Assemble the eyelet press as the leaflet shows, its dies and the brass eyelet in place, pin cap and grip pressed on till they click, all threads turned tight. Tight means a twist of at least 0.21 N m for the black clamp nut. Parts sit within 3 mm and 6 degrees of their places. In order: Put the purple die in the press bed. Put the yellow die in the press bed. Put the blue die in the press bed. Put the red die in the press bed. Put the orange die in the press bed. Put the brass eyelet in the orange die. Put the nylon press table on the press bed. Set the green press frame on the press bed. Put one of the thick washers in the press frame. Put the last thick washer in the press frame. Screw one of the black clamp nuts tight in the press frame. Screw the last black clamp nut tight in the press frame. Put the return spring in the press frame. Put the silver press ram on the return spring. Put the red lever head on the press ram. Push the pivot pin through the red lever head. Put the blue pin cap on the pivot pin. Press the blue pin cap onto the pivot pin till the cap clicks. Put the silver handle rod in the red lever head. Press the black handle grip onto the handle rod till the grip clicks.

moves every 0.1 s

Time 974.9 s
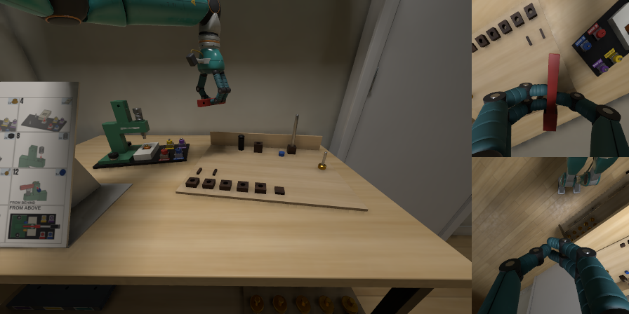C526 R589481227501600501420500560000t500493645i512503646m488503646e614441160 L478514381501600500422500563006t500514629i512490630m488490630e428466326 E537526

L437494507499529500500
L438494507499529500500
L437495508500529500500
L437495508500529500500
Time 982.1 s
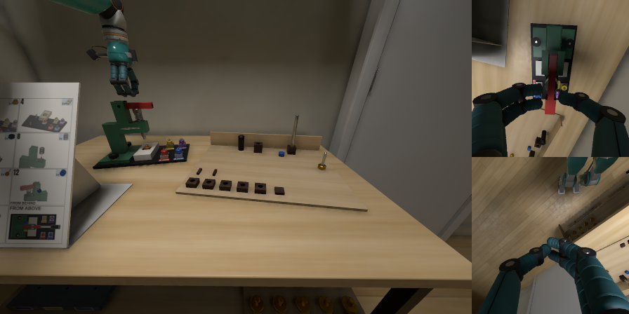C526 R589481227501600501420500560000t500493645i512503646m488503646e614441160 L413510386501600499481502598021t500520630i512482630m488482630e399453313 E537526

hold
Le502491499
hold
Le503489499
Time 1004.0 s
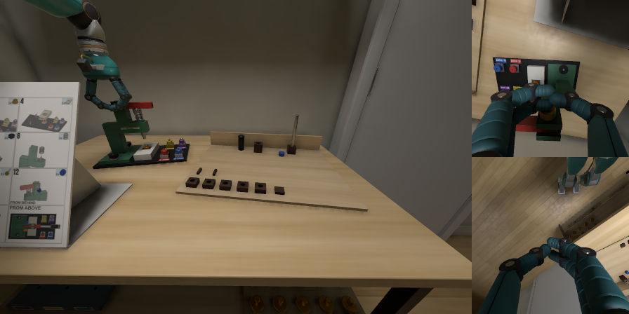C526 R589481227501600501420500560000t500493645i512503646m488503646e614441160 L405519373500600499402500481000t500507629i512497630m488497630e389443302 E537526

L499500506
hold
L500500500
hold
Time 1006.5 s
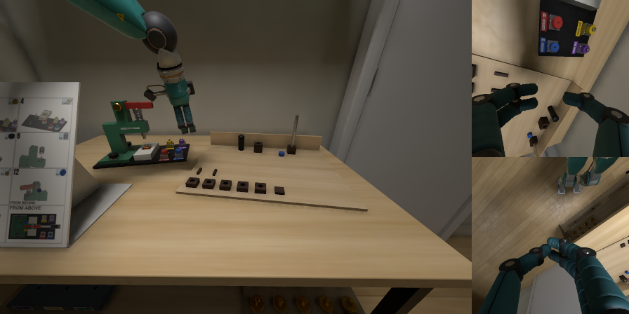C526 R589481227501600501420500560000t500493645i512503646m488503646e614441160 L466530372505590543483459590034t500526630i512475631m488475631e404442313 E537526

L544511503512531513500
L543512502512530514500e539501517
L544512502512529516500e543501516
L544511503512529517500
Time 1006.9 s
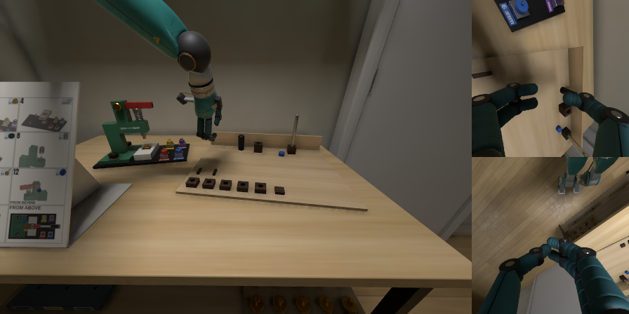C526 R589481227501600501420500560000t500493645i512503646m488503646e614441160 L485535374507583555533446577034t500526630i512475631m488475631e421443321 E537526

L544512503512528518500
L543512503512527519500
L543512503513526520500e551508506
L544512502513526521500
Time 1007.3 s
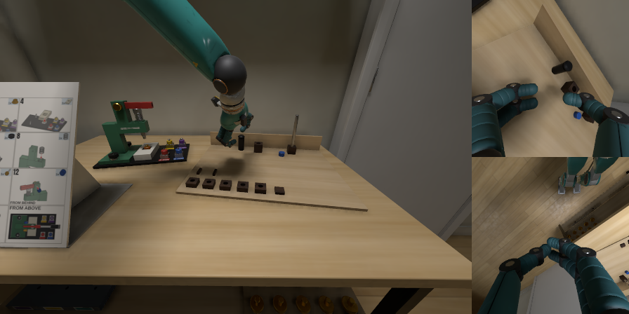C526 R589481227501600501420500560000t500493645i512503646m488503646e614441160 L504540375509574567574451545034t500526630i512475631m488475631e442446325 E537526

L545511502513525522500e547517501
L544512503513524523500
L544513503513523524500
L544511503513522524500
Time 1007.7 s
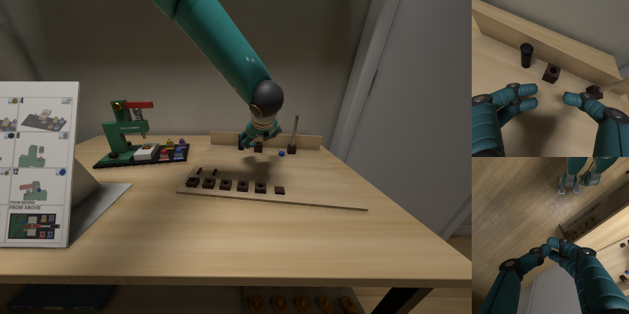C526 R589481227501600501420500560000t500493645i512503646m488503646e614441160 L523545377509564577597477507034t500526630i512475631m488475631e464454324 E537526

L544511502513521525500
L541511502512519524500e540525485
L536511502511517522500e533527485
L528515504509513517500
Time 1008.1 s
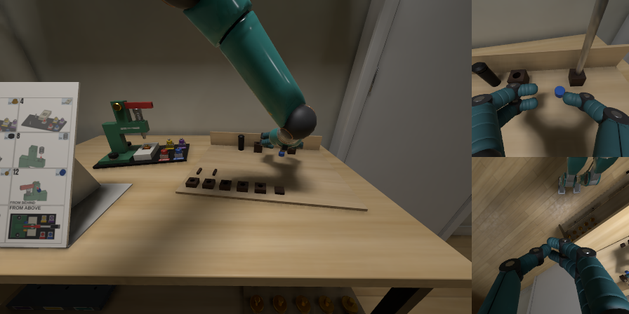C526 R589481227501600501420500560000t500493645i512503646m488503646e614441160 L540550378511553584597513479034t500526630i512475631m488475631e482464317 E537526

L521517506507509512500
L512515505504504507500
L505510504501502502500
L500505503
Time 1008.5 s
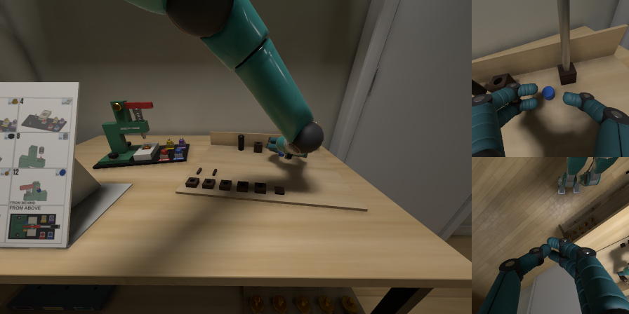C526 R589481227501600501420500560000t500493645i512503646m488503646e614441160 L545555380511550586594522474034t500526630i512475631m488475631e488473313 E537526

L499501501500500500500
L500500500
hold
hold
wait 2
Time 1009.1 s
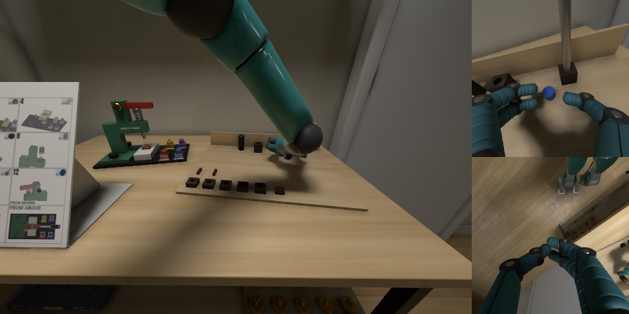C526 R589481227501600501420500560000t500493645i512503646m488503646e614441160 L545555380511550586594523475034t500526630i512475631m488475631e488473313 E537526

L499503503
L499506507501500499500
L500509510
L500509512500501499500
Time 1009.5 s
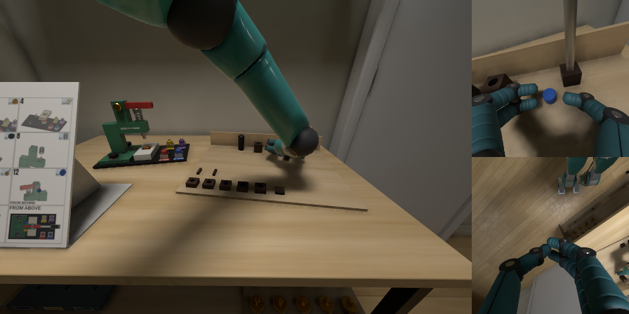C526 R589481227501600501420500560000t500493645i512503646m488503646e614441160 L544558384512549586594522475034t500526630i512475631m488475631e488477313 E537526

L501507510
L500504507
L500502503
hold
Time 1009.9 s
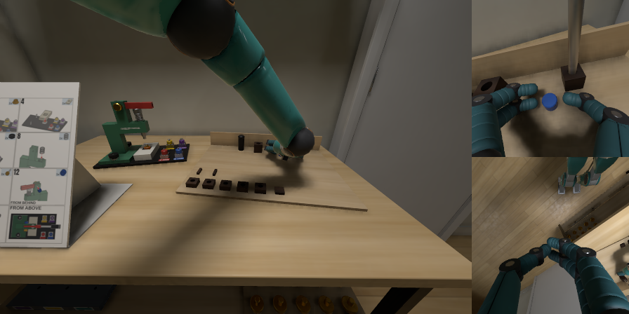C526 R589481227501600501420500560000t500493645i512503646m488503646e614441160 L545559386513550586594521474034t500526630i512475631m488475631e488480312 E537526

L500502501
Lt500495500i500504500m500504500
Li500505500m500505500
Lt500495500i500505500m500505500
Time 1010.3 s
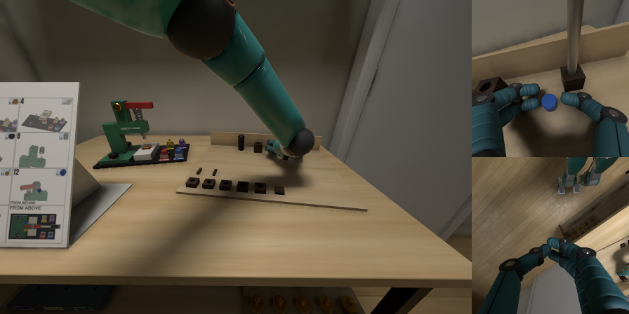C526 R589481227501600501420500560000t500493645i512503646m488503646e614441160 L545559387513550586594521474027t500522630i512478631m488478631e488480312 E537526

Lt500497500i500505500m500505500
Lt500498500i500505500m500505500
Lt500498500i500505500m500505500
Lt500497500i500505500m500505500
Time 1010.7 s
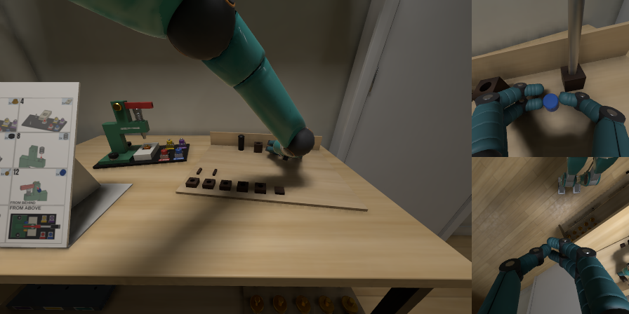C526 R589481227501600501420500560000t500493645i512503646m488503646e614441160 L545559387513550586594521474019t500520630i512484631m488484631e488480312 E537526

Lt500496500i500505500m500505500
Lt500496500i500505500m500505500
Lt500501500i500505500m500500499
Lt500502499i500505500m500500499
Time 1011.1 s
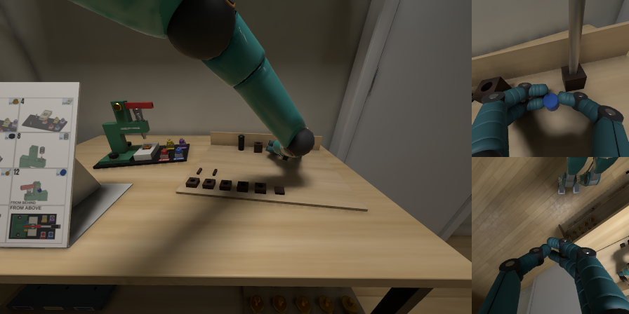C526 R589481227501600501420500560000t500493645i512503646m488503646e614441160 L545559387512549586594521474015t500519630i512489631m488485631e488480312 E537526

Li500505500
Li500505500
Lt500497499i500501499m500501500
Lt500493498i500502498m500504499
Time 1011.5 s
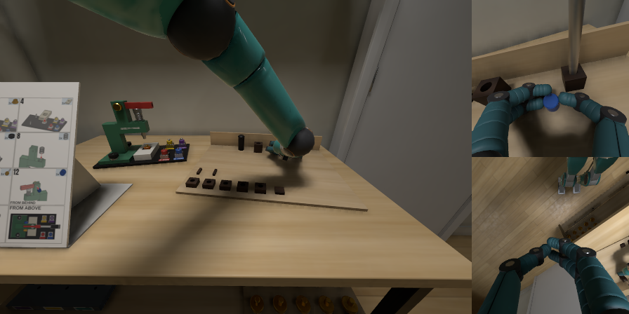C526 R589481227501600501420500560000t500493645i512503646m488503646e614441160 L545559387512549586594521474013t500519629i512494630m488484631e488480312 E537526

Lt500491496i500503496m500506497
Li500504497m500507496
Lt500493497i500504498m500509496
Lt500494498
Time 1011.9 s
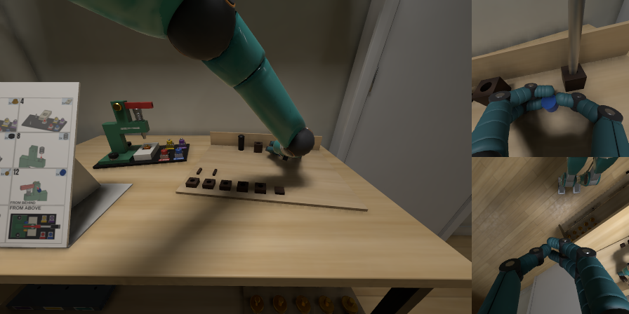C526 R589481227501600501420500560000t500493645i512503646m488503646e614441160 L545559387512549586594522474007t500515628i512497627m488484630e488480312 E537526

hold
hold
L500494499m500510496
L500486499
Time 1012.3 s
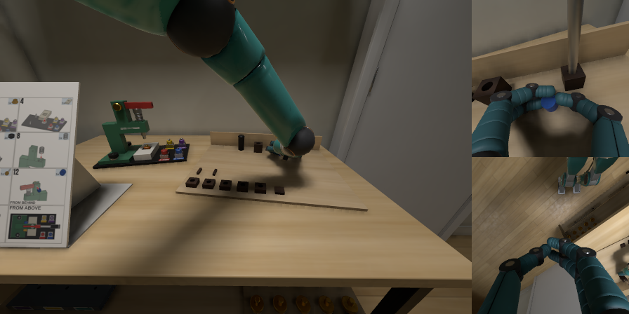C526 R589481227501600501420500560000t500493645i512503646m488503646e614441160 L545558386512550586594522474006t500515628i512498627m488484631e488479312 E537526

L500475501t500495499i500500501
L500472501t500498500i500498502m500508497
L500477501
L500485500m500507497
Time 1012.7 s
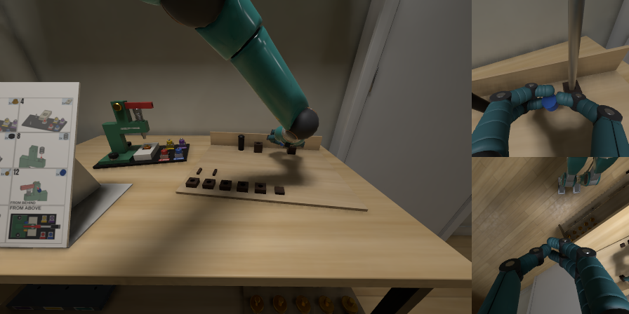C526 R589481227501600501420500560000t500493645i512503646m488503646e614441160 L545548386513550586594521474008t500516630i512497629m488485631e486470315 E537526

L500493500
hold
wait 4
L499501500
hold
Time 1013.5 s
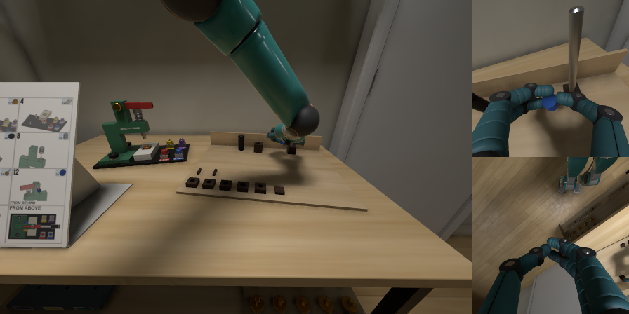C526 R589481227501600501420500560000t500493645i512503646m488503646e614441160 L544547386512550586594521474008t500516630i512497629m488485631e486468315 E537526

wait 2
B499501499
B497505496
L500500500 B494510491
B490516486
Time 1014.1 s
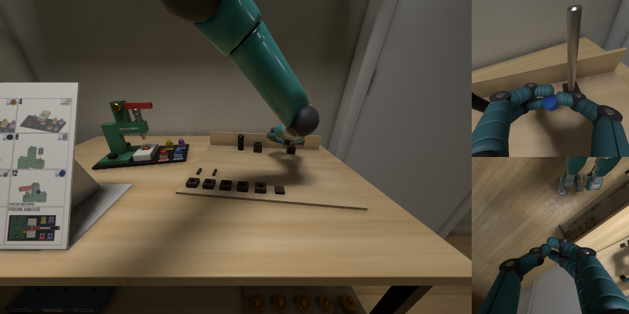C526 R589481227500600501420500560000t500493645i512503646m488503646e613441160 L544547386512550586594522474008t500516630i512497629m488485631e485468315 E537526

B487521482
B484526478
B482530475
B481533472
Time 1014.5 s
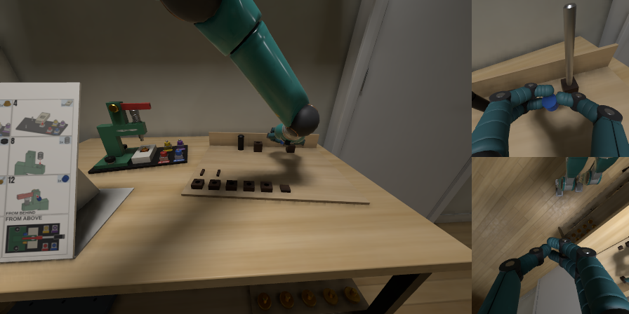C526 R589481227500600501420500560000t500493645i512503646m488503646e613441160 L544547386512550586594521474008t500516630i512497629m488485631e485468315 E537526

B479535470
B478536469
B478537468
B479537468
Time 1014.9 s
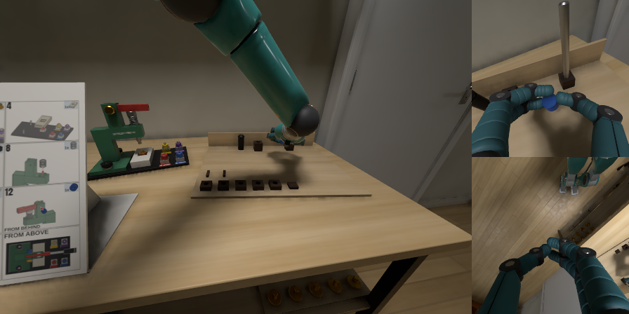C526 R589481227501600501420500560000t500493645i512503646m488503646e614441160 L544547386512549586594521474008t500516630i512497629m488485631e486468315 E537526

B479536469
B480534471
B481531474
B483528477
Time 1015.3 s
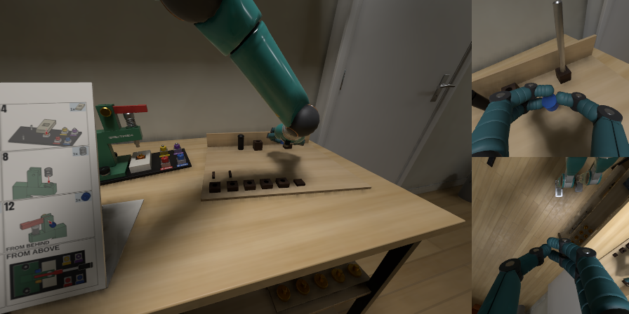C526 R589481227501600501420500560000t500493645i512503646m488503646e614441160 L545547386512550586594521474008t500516630i512497629m488485631e486468315 E537526

B486524480
B489519483
B491514488
B495508493
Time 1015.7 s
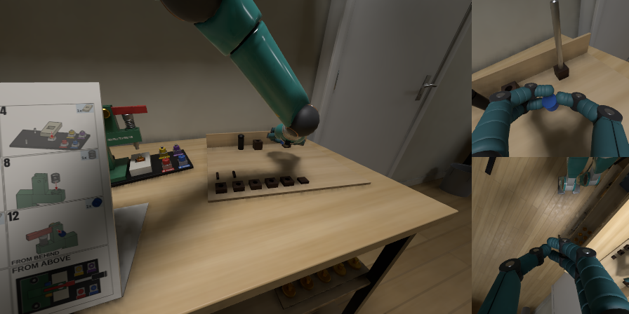C526 R589481227501600501420500560000t500493645i512503646m488503646e614441160 L545547386512550586594521474008t500516630i512497629m488485631e486468315 E537526

hold
hold
hold
hold
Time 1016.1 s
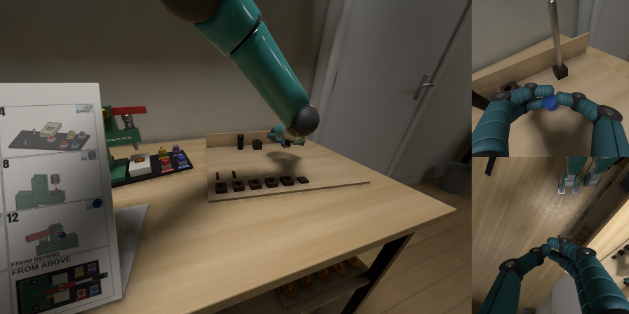C526 R589481227501600501420500560000t500493645i512503646m488503646e613441160 L544547386512550586594521474008t500516630i512497629m488485631e485468315 E537526

hold
L499497495
L498494490
L492487484
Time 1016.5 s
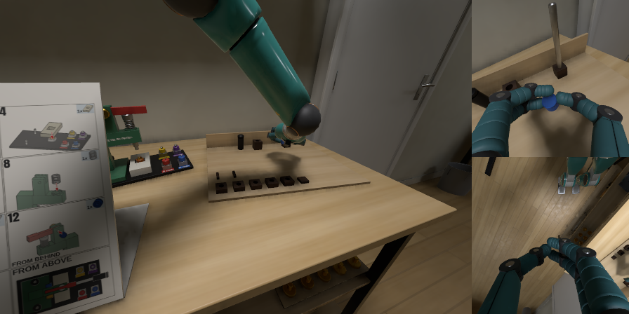C526 R589481227501600501420500560000t500493645i512503646m488503646e614441160 L544546384513550586594521474008t500516630i512497629m488485631e485466316 E537526

L483480482
L471474485m500508496
L460471491499500499500t500496499i500501500e460465514
L455469496496501495500t500495498m500509495e443467517
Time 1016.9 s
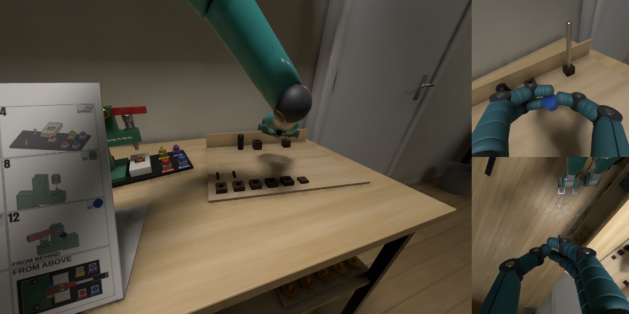C526 R589481227501600501420500560000t500493645i512503646m488503646e613441160 L533535378513550586594521474008t500516630i512497629m488485631e474452320 E537526

L456468499493503491500i500502499e432468514
L459469499490504489500t500494497m500510495e423477509
L462468501488504487500t500493496i500502498m500510494e421481501
L463471501487504486500e421487494
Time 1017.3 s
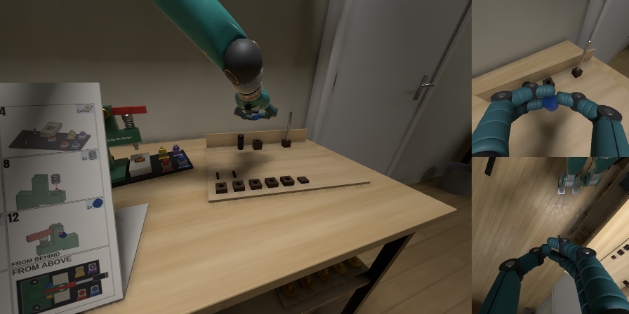C526 R589481227501600501420500560000t500493645i512503646m488503646e614441160 L515522377526558578594502467007t500515630i512498628m488485631e443441324 E537526

L463475501487504487500t500493497m500511495e425492488
L461479502487503488500i500501500
L460481502486503487500
L458488501485503488500t500496498i500499501m500510495e443502476
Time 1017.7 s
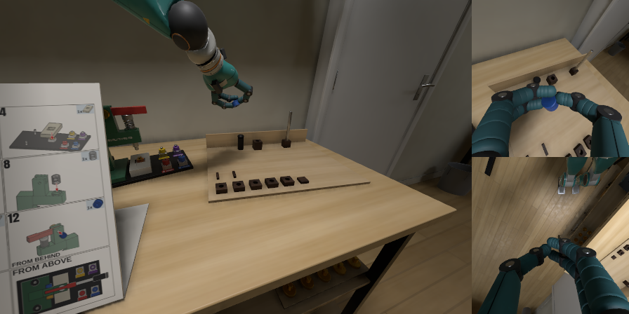C526 R589481227500600501420500560000t500493645i512503646m488503646e614441160 L499513377541565564591477465006t500515629i512500627m488485631e413439317 E537526

L458491501486503489500t500498500i500497502m500509496e452503475
L463495501487503490500e464501478
L470496501489502492500t500497499m500508496e473504483
L473500501490502494500e478509487
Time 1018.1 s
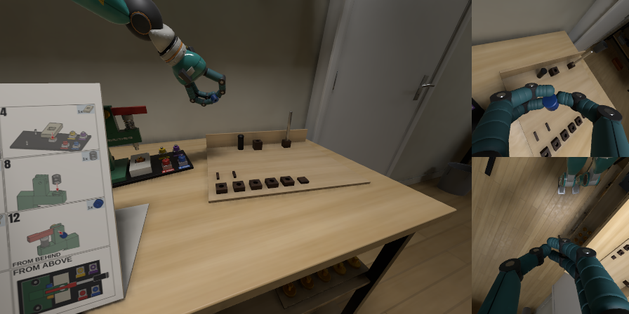C526 R589481227501600501420500560000t500493645i512503646m488503646e614441160 L483510377554569549584457468008t500516631i512497629m488485631e397440308 E537526

L472501501490502494500
L471500501490502494500
L472500500490502494500
L469501500488503494500
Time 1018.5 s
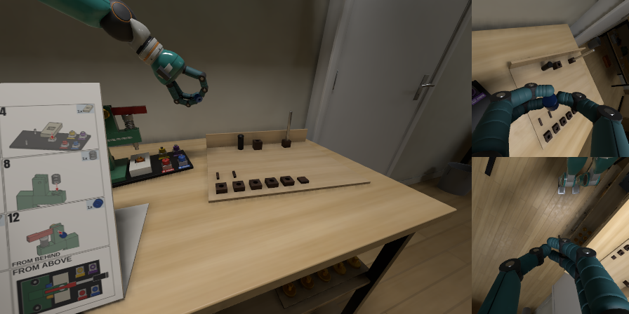C526 R589481227501600501420500560000t500493645i512503646m488503646e614441160 L471510377561570538579446473008t500516631i512497629m488485631e389443302 E537526

L461500501486503493500
L456499501484503492500
L455499501483503492500
L456500501482503492500t500495497i500501500
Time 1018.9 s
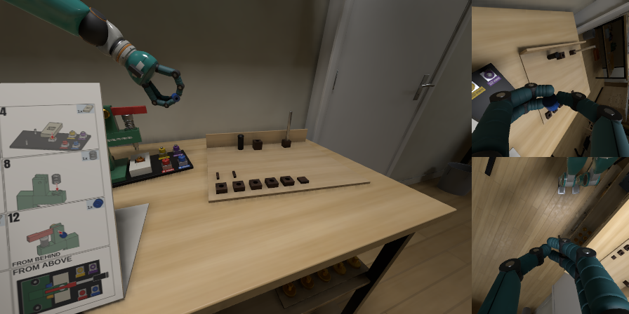C526 R589481227501600501420500560000t500493645i512503646m488503646e614441160 L453510377569569519572432484008t500516631i512497629m488485631e387444300 E537526

L455500501482503493500
L456500501483503494500
L457501501483503495500t500494498m500509496
L458503500484503496500t500493497i500502499m500510495
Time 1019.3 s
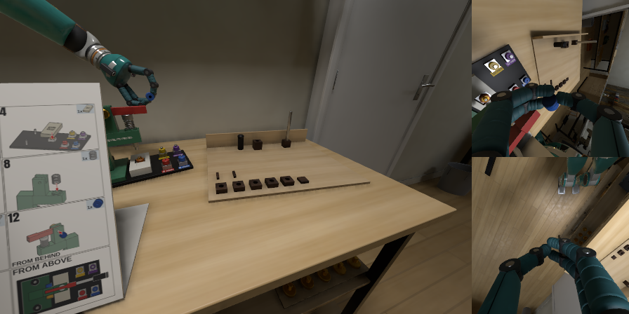C526 R589481227501600501420500560000t500493645i512503646m488503646e614441160 L433510377576565499565424500007t500516630i512498629m488485631e393448307 E537526

L459508496487503497500
L459513492490502498500t500492495i500502498m500511494
L462519487494501499500t500492496
L466522483
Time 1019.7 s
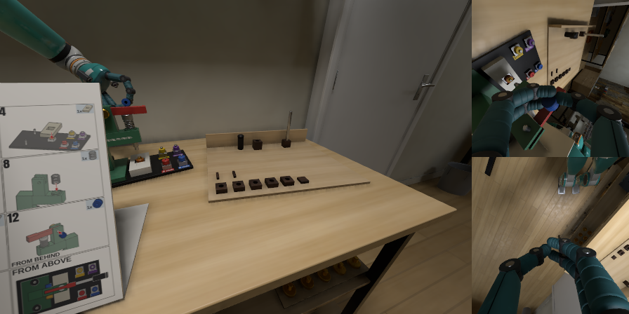C526 R589481227501600501420500560000t500493645i512503646m488503646e614441160 L416515373578561487562422509006t500515630i512500627m488485631e399462314 E537526

L474518486t500494497i500500501m500510495
L484512491t500497499i500498502m500508496
L493507496i500497502
hold
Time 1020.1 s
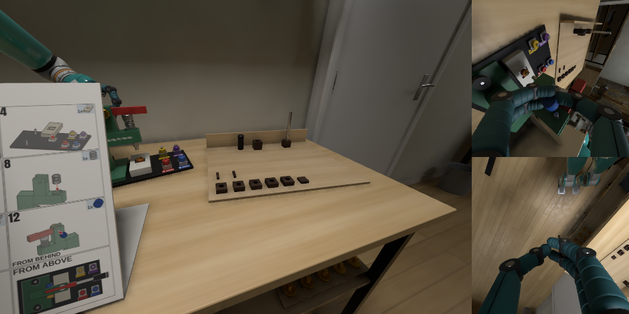C526 R589481227501600501420500560000t500493645i512503646m488503646e614441160 L408521369578561487562422509007t500516630i512498629m488485631e397467313 E537526

hold
hold
hold
L501496497502503502500
L502493493505505503500
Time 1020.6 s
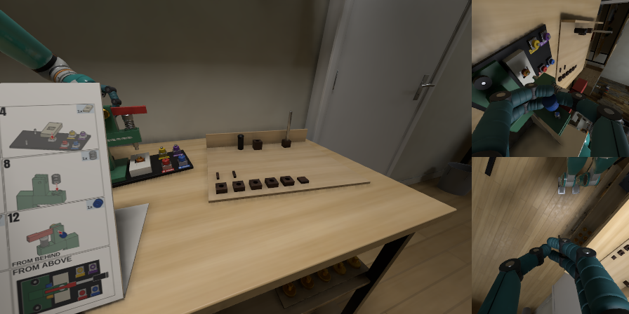C526 R589481227501600501420500560000t500493645i512503646m488503646e614441160 L409521369577562486563423508008t500516630i512497629m488485631e396465312 E537526

L502492491506505503500t500496498i500501500
L502494490505504503500
L502497493503503502500
L502499497
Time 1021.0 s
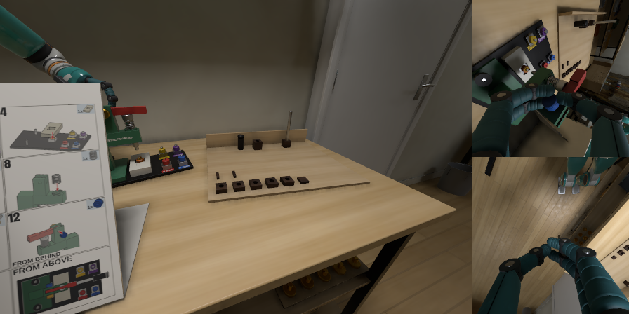C526 R589481227501600501420500560000t500493645i512503646m488503646e614441160 L409518365574566486566425498007t500516630i512498629m488485631e391454308 E537526

L502500498500500500500
L501499498
hold
hold
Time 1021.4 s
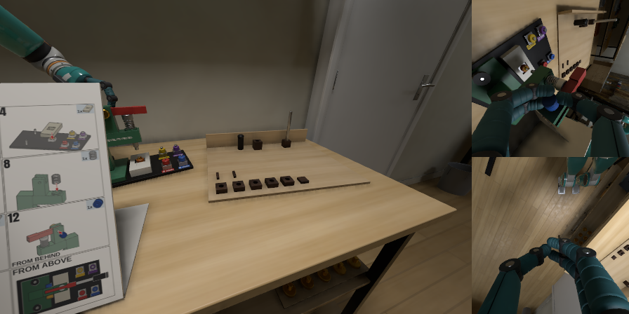C526 R589481227501600501420500560000t500493645i512503646m488503646e614441160 L410518364574566486566425498007t500516630i512498629m488485631e390453307 E537526

L499502500
hold
L499501499
hold
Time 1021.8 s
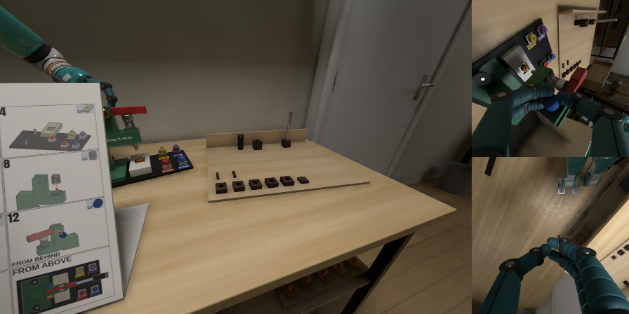C526 R589481227501600501420500560000t500493645i512503646m488503646e614441160 L410519364574566486566425498007t500516630i512498629m488485631e390454307 E537526

hold
L500501500t500495498
Lt500494497i500501499m500508496
Lt500493497m500509496
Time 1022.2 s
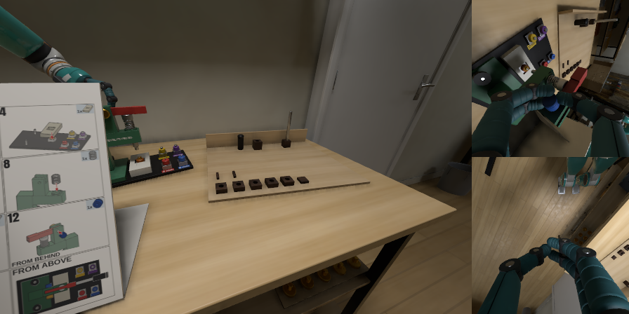C526 R589481227501600501420500560000t500493645i512503646m488503646e614441160 L410519364574566486566425498007t500516630i512498629m488485631e390454307 E537526

Lt500492496i500502499
Li500502499m500510495
Lt500492496
L500500500
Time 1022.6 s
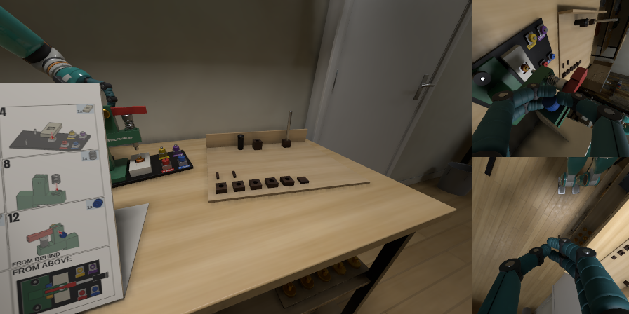C526 R589481227501600501420500560000t500493645i512503646m488503646e614441160 L410519364574566486566425498006t500516630i512500628m488485631e390454307 E537526

L501499500
L502499498
L502499496t500494497m500508496
Lt500498499m500503499
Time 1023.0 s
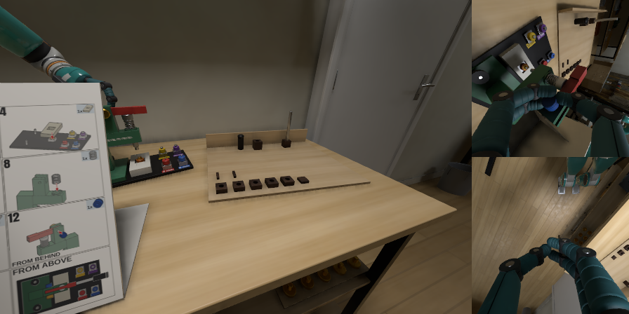C526 R589481227501600501420500560000t500493645i512503646m488503646e614441160 L410518363574566486566425498006t500515630i512500628m488485631e390452306 E537526

Lt500501500i500499500m500499500
Lt500503500i500497500m500499500
Lt500504500i500496500m500498499
Lt500504500i500495500m500496499
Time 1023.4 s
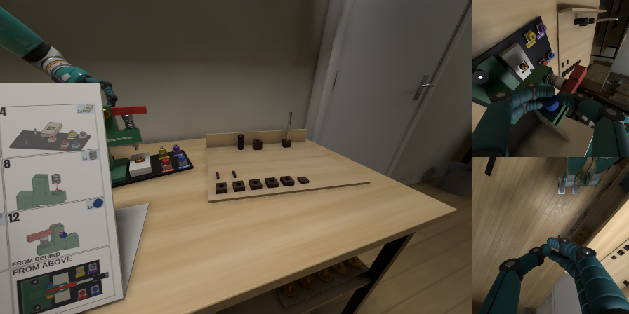C526 R589481227501600501420500560000t500493645i512503646m488503646e614441160 L410518363574566486566425498012t500519630i512497628m488483631e389452305 E537526

Lt500506500i500485502m500494499
Lt500502499i500486502m500496499
Lt500500499i500488502m500501500
hold
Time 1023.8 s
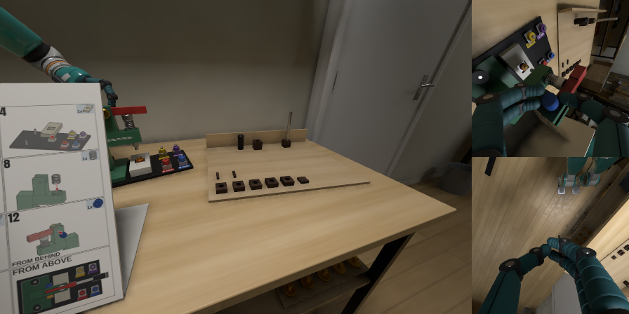C526 R589481227501600501420500560000t500493645i512503646m488503646e614441160 L410518363574566486566425498023t500521629i512483630m488479631e389452305 E537526

Li500497501
L496496501
L490490502t500503501i500495501m500496500
L484483503503502503500t500512502i500487501m500488500
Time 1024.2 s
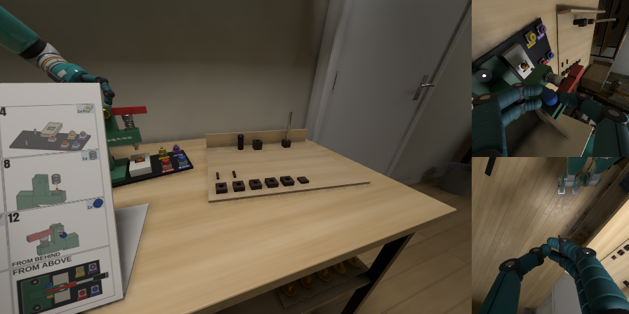C526 R589481227501600501420500560000t500493645i512503646m488503646e614441160 L407516363574566486567426498026t500522629i512480631m488479631e390452306 E537526

L482479502505506507500t500515506i500479510m500480510
L492481499508513514500t500519514i500474516m500475516
L505487497511518520500t500520514i500480513m500480513
L512490496512521522500
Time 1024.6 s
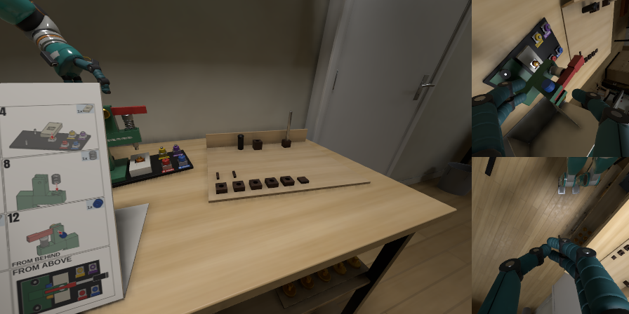C526 R589481227501600501420500560000t500493645i512503646m488503646e614441160 L405509363553583483579444473076t500545644i512452646m488453646e387447301 E537526

L513492495510523523500i500496502m500496502
L513494496508524523500m500498501
L513494496507524522500
L513494496505524522500t500501499
